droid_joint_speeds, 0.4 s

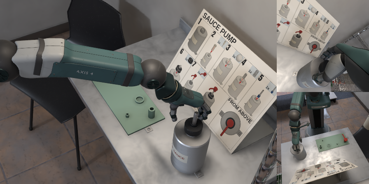R joints 15 38 70 35 0, 740 -168 186, 0 0 -100, 97 -26 0, 59, tips 16 11 124, 24 84 126, 7 85 125. Torso joints 581. Camera 353 -771 1075, 24 62 -74, 94 -35 0

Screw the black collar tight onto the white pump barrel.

[0.12, 0.03, -0.06, 0.01, -0.01, 0.39, -0.002, -0.004, 0.000, 0.000, 0.000, 0.000, 0.000, 0.000, 0.000, 0.000]
